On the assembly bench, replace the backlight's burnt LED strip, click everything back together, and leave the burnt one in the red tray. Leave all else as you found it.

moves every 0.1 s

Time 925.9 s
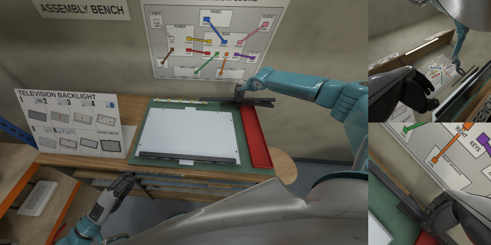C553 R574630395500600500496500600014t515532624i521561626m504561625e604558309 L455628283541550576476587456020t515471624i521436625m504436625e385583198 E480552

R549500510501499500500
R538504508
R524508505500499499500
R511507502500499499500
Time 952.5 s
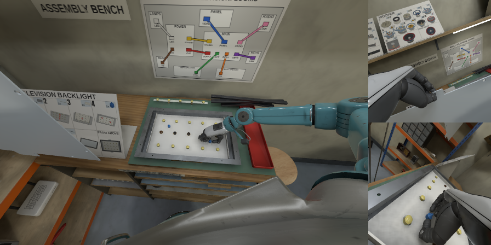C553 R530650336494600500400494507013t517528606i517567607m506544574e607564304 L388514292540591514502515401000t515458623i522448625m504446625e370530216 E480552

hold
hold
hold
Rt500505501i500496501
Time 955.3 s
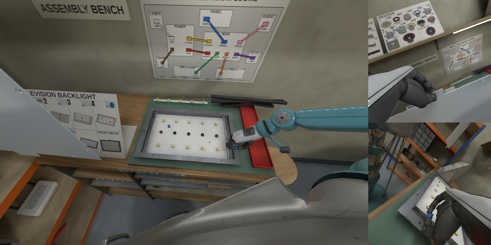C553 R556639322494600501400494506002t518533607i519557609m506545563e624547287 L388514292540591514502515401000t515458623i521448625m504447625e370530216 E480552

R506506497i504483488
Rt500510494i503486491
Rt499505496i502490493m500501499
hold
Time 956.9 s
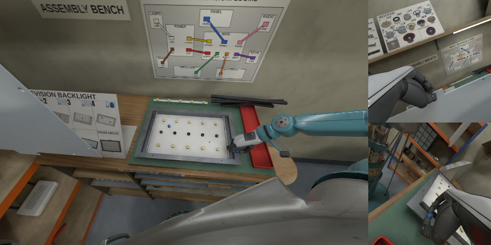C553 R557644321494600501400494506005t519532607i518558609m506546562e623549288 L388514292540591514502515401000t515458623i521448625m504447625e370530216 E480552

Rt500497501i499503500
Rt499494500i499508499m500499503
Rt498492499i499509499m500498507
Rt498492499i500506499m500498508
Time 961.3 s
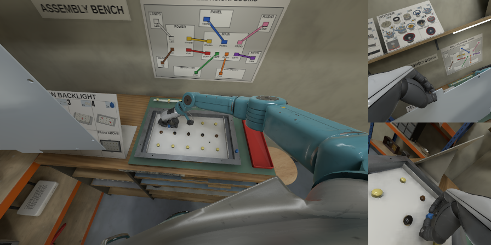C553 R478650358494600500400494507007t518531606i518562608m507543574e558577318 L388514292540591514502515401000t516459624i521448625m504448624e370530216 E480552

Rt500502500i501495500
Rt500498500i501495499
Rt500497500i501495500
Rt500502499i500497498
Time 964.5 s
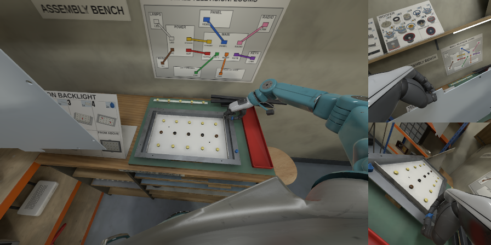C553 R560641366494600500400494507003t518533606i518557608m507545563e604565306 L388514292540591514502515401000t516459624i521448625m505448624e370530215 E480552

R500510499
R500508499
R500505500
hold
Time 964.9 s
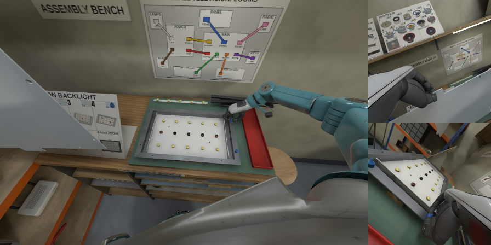C553 R560645366494600500400494507003t517533606i518557608m507545563e603567306 L388514292540591514502515401000t516459624i521448625m505448624e370530215 E480552

Rt500507496i502490494
Rt500506497i502491495
Rt500508496i502489494
Rt500504498i501494497
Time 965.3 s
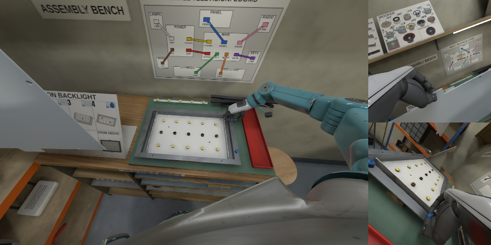C553 R560645366494600500400494507003t517533606i518557608m507545563e603567306 L388514292540591514502515401000t516459624i521448625m505448624e370530215 E480552

Rt500500499i500499500
Rt500499500i500501500
Rt500498501i500502500
Rt500497500i500503500
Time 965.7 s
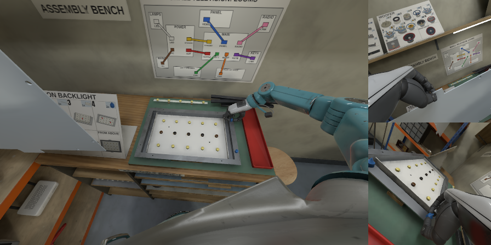C553 R560645366494600500400494507004t517532606i518558608m507545563e603567306 L388514292540591514502515401000t516459624i521448625m505448624e370530215 E480552

Rt500497500i500503500 Lt502473487m500508495
Rt500493501i499508500m500499504
Ri499507500m500498507
Rt500495501i499505499m500498507
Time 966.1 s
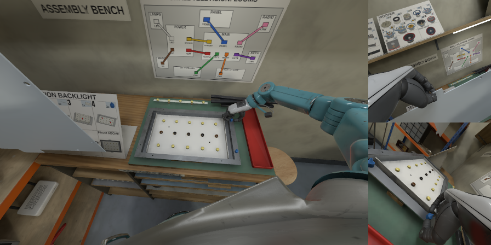C553 R560645366494600500400494507013t517527607i518566608m507543566e603567306 L388514292540591514502515401000t515459624i521448625m504447624e370530215 E480552

Rt500497500i500501499m500500506
R500495500t500501499m500501505
R500487500t500503499
R501481500
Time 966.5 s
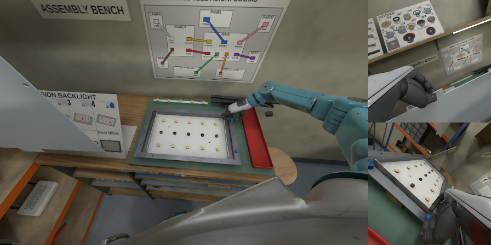C553 R560642366494600501400494507014t517526606i518567608m507543573e604566306 L388514292540591514502515401000t515459624i521448625m504447624e370530215 E480552

R500481500
R500486500
hold
hold
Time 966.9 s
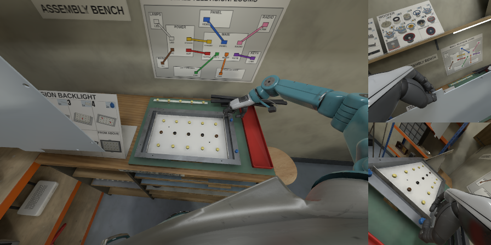C553 R560637366494600501400494507013t517527606i518567608m507544574e606563305 L388514292540591514502515401000t515459624i521448625m504447624e370530215 E480552

hold
R500500500t500499501i500501502m500500501
Rt501494509i499509511m499501512
Rt502481517i500523518m498511533
Rt501469516i501531514m498541547
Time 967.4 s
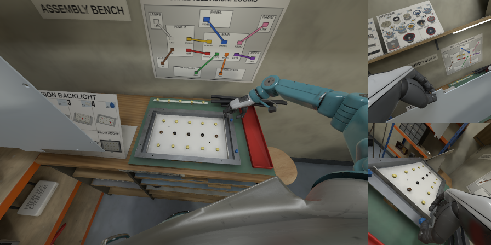C553 R560637366494600500400494507019t518524612i517572615m506543581e606563305 L388514292540591514502515401000t515459624i521448625m504447624e370530215 E480552

Rt497470508i504525505m498555538
Rt498479501i504513500m500546518
Rt497491499i503507499m500525502
Rt498495499m500513499
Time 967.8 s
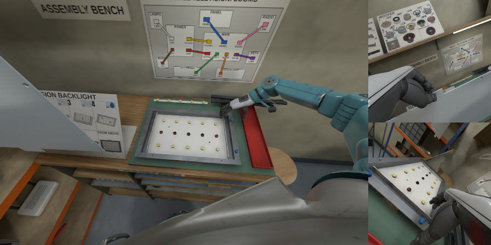C553 R560637366494600500400494507096t516490624i521604625m504599626e606563305 L388514292540591514502515401000t515459624i521448625m504447624e370530215 E480552

Rt499498499
R500500499t499508501i500493501m500492500
R499500497t500513501i500488500m500487500
R498500495t500514501i500490500m500488500
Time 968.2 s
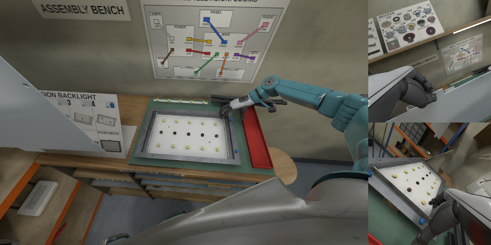C553 R560637365494600500400494507088t515494624i521597627m504597625e607563305 L388514292540591514502515401000t515459624i521448625m504447624e370530215 E480552

R497499494i500494498m500489500
R497499493t500504499i500494499m500488500
R496499492500500499500t500503498i500489500m500488500
R495499491t500508499i500487500m500488500
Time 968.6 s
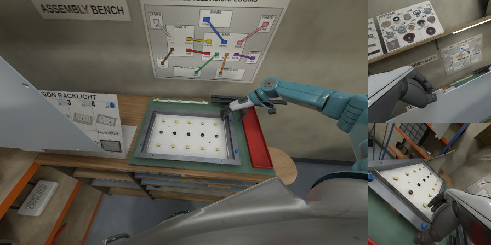C553 R558636362495600500400495507065t515504625i521586625m504582625e609562303 L388514292540591514502515401000t515459624i521448625m504447624e370530215 E480552

R495498490t500511500i500488500m500488500
R495499488500499499500t500512500i500488500m500488500
R494499487t500511500i500488500m500488500
R494499487500500499500t500510500i500488500m500490500
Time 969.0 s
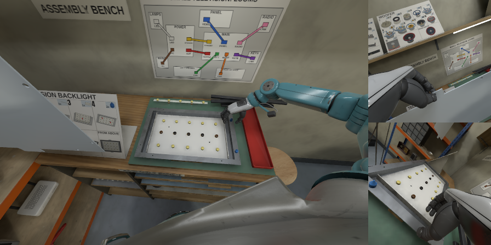C553 R556636358496600501400496506037t515517624i521571625m504568625e611560301 L388514292540591514502515401000t515459624i521448625m504447624e370530215 E480552

R494498487t500510500i500495500m500495500
R494498487499500499500t500510500i500495500m500497500
R493498488t500502500i500499500
R494499488500500499500t500507498i500492498m500496499
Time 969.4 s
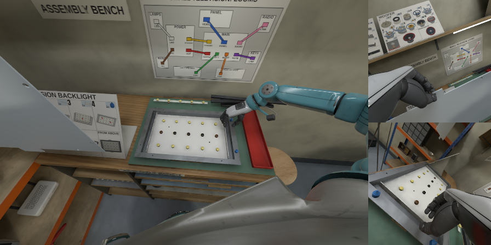C553 R554635353498600500400498506021t515527625i521564625m504562625e613558299 L388514292540591514502515401000t515459624i521448625m504447624e370530215 E480552

R494499487t500502500i500498500m500499500
R494499487500500499500t500504500
R494499488t500502501
R495500489t500508498i500495498m500498499
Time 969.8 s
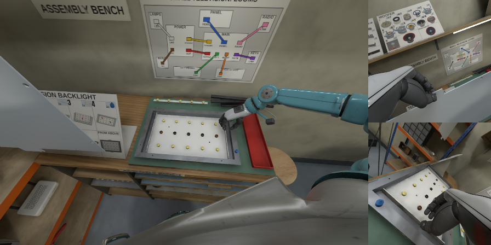C553 R551635348499600501400499507015t515530624i521561625m504561625e615557298 L388514292540591514502515401000t515459624i521448625m504447624e370530215 E480552

R495502490500499499500t500501500i501500500m500501500
R496504493i500501500
R498506495i500503501
R499507497
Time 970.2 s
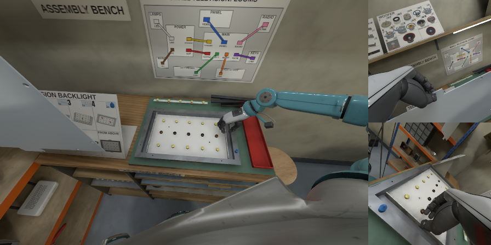C553 R550636344500600501400500506013t515532624i521561625m504561625e616557297 L388514292540591514502515401000t515459624i521448625m504447624e370530215 E480552

R499506499
R500505500
R500504499e499500502
Re499498503
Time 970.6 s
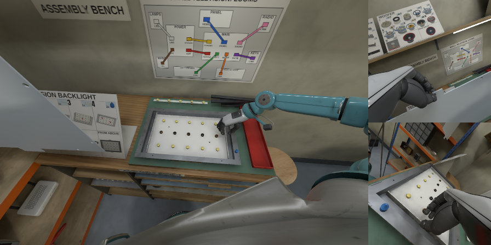C553 R549639343500600500400500506014t515532624i521561625m504561625e615557297 L388514292540591514502515401000t515459624i521448625m504447624e370530215 E480552

hold
R500500501
hold
hold
R500507500499501500500
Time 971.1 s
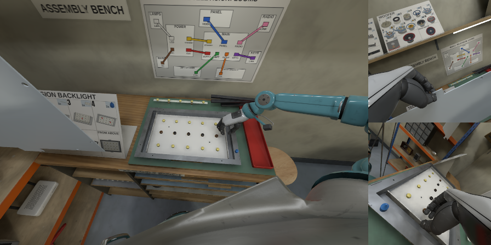C553 R549638343500600500400500506014t515532624i521561625m504561625e615557298 L388514292540591514502515401000t515459624i521448625m504447624e370530216 E480552

R500513499
R500516499
R500514500
R500509500
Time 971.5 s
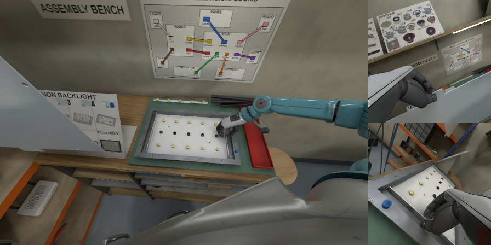C553 R549644343500600499400500507014t515532624i521561625m504561625e613560299 L388514292540591514502515401000t515459624i521448625m504447624e370530216 E480552

hold
hold
R502500500t500502500i500498500m500498500
Rt500504500i500496500m500495500
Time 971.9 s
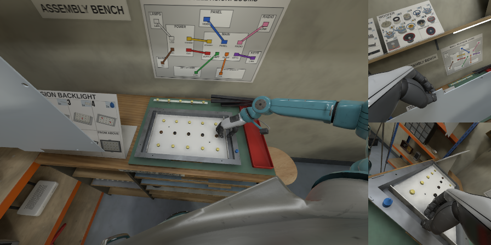C553 R550645343500600500400500507011t516534624i521560625m504561625e613560299 L388514292540591514502515401000t515459624i521448625m504447624e370530216 E480552

R502500500t499504500i500495500
Rt499504500i500495500m500495500
Rt500504500i500495500m500495500
R500500500500500501500i500495500m500495500
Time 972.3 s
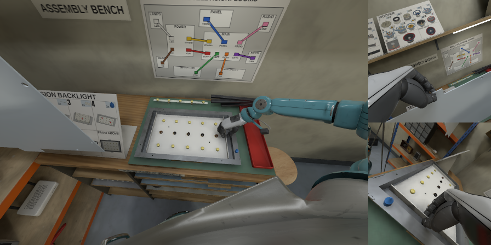C553 R550645343500600500400500507002t515538624i521555625m504555625e613560299 L388514292540591514502515401000t515459624i521448625m504447624e370530216 E480552

R501498500500500504500t500504500i500495500m500495500
R501496500501500508500t500505498i500496498m500499499
R502493499501500513500t502517493i499490495m500495497
R502492499501500516500t504528486i498484491m501492494
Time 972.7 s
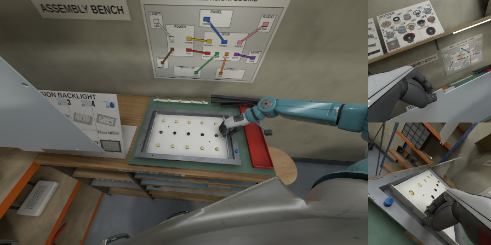C553 R550643343489599500401489507000t515540624i521552625m504553625e615560296 L388514292540591514502515401000t515459624i521448625m504447624e370530216 E480552

R502491500501500517500t504529485i498482490m501491494
R502491500502500517500i497481491m501490495
R501487500502500517500
R500483500501500517500i496480490
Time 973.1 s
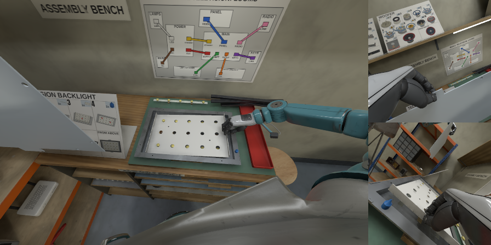C553 R550638343463593502407463506000t515542623i520553625m505553625e617562293 L388514292540591514502515401000t515459624i521448625m504447624e370530216 E480552

R499479501501500514500t504527487m500489494e503505492
R497477501501500510500e505501490
R496476500500500506500e505497493
R496478500500500504500e505495495
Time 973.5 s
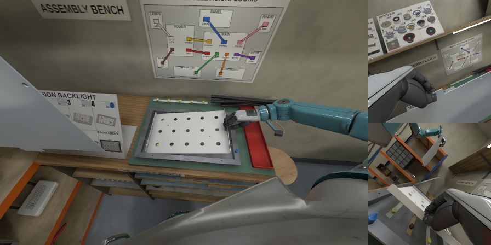C553 R549630344452588503412452506000t516542623i523554626m506554626e619562289 L388514292540591514502515401000t515459624i521448625m504447624e370530216 E480552

R498487499
Rt503525488m498487493
R500499500 Lt503473487i498521489m501508496
R500499500500500501500
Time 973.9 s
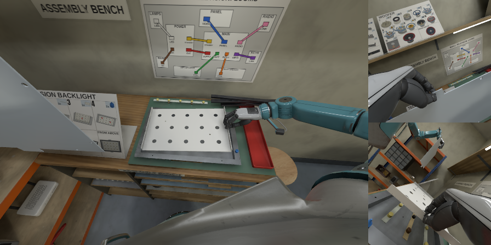C553 R548626343451587503413451506000t515542623i522553625m502554626e620561289 L388514292540591514502515401000t515459624i521448625m504447624e370530216 E480552

hold
R500500500500500501500
R497501494
R492502484
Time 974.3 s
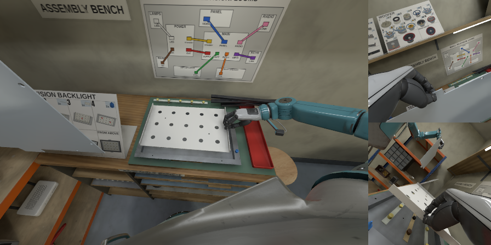C553 R548626341450587503413450506000t515542623i522553625m501553626e620561288 L388514292540591514502515401000t515458624i521448625m504447624e370530216 E480552

R488503476500501500500e507497488
R485504471e507499486
R484504469500501500500e507498486
R484504469500501500500t504526487i497478488m504487492e506499487
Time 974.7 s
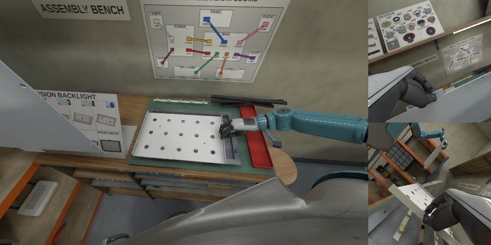C553 R541628329451587504413451508000t515542623i522553625m502553626e623560283 L388514292540591514502515401000t515458624i521448625m504447624e370530216 E480552

R484504468500501500500e505502486
R484504468e505503485
R484503469500501501500i498479489m497488493e504506484
R484503471500502500500e503508484
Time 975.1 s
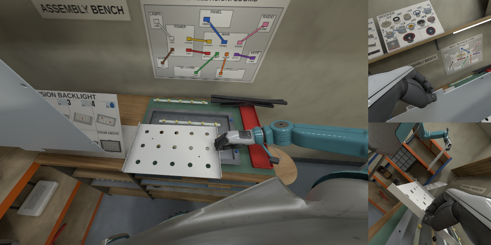C553 R535630316452588505413452509000t515542623i521553625m508553626e625561278 L388514292540591514502515401000t515458624i521448625m504447624e370530215 E480552

R487503475e502508485
R491502481e501506489
R494504487e499508492
R495509492e498512493
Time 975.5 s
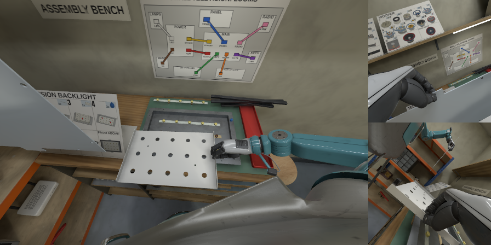C553 R531632309452588505413452510000t515542623i521553625m507554626e626563273 L388514292540591514502515401000t515458624i521448625m504447624e370530215 E480552

R497513495t505525488m498486492e496515493
R499515498e495516493
R499513499500500498500
R498508500499500494500
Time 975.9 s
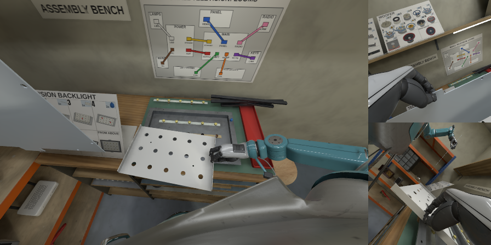C553 R531637308453588505412453510000t515542623i521553625m501552625e624569271 L388514292540591514502515401000t515458624i521448625m504447624e370530216 E480552

R498504500498499490500
R498502500498499488500
R498501501499500487500e496481528
R498499500499500488500
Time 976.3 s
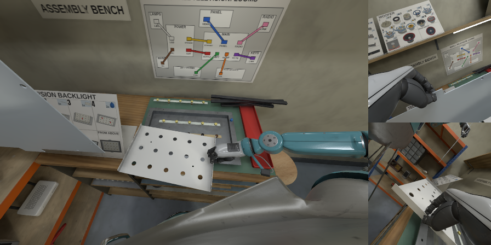C553 R530639308469595503406469510000t515542623i521553625m501552625e623562282 L388514292540591514502515401000t515458624i521448625m504447624e370530215 E480552

R498499500498500489500
R498500500498501489500e495499511
R498501500498501489500
R498501501499501490500t503526487
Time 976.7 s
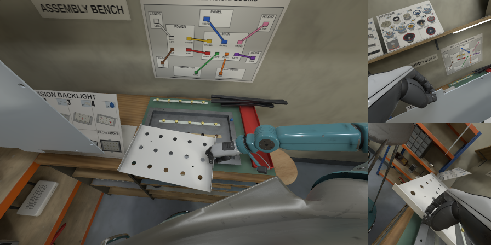C553 R530639308486599501402486511000t516541623i521552625m502551624e621560287 L388514292540591514502515401000t515458624i521448625m504447624e370530216 E480552

R499500502500501493500
R500500501
hold
hold
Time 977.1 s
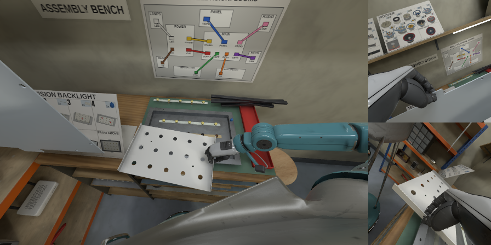C553 R530639308490600501401490511000t515541623i521552625m502551624e620562288 L388514292540591514502515401000t515458624i521448625m504447624e370530216 E480552

R500500496
R500500491
R499499488
R499499489
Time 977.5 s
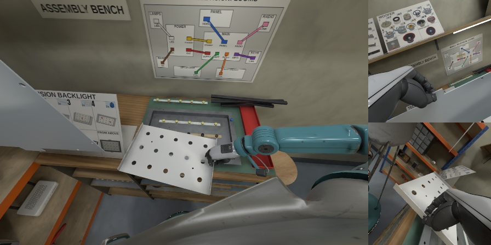C553 R530639305490600501401490511000t515541623i521552625m502550624e621562287 L388514292540591514502515401000t515458624i521448625m504447624e370530216 E480552

R500500494
R500500497
R500500499
hold
